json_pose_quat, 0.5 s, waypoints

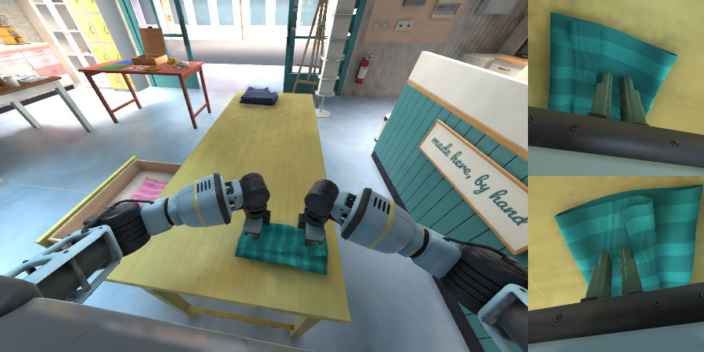R 473 -90 817, -4 0 -100, -100 0 4, 13. L 469 83 817, -5 -1 -100, 100 0 -5, 12. Base. Head 9 43. Camera 171 12 1369, 72 11 -68, 15 -99 0
{"right": {"position": [0.473, -0.090, 0.817], "rotation": [0.014, 0.706, -0.708, -0.015], "gripper": 0.013}, "left": {"position": [0.469, 0.083, 0.817], "rotation": [0.014, -0.706, -0.707, 0.018], "gripper": 0.012}, "base": [0.000, 0.000, 0.000], "head": [0.149, 0.749]}

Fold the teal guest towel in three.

{"right": {"position": [0.473, -0.090, 0.815]}, "left": {"position": [0.469, 0.083, 0.815], "rotation": [0.010, -0.707, -0.707, 0.014]}, "head": [0.156, 0.746]}
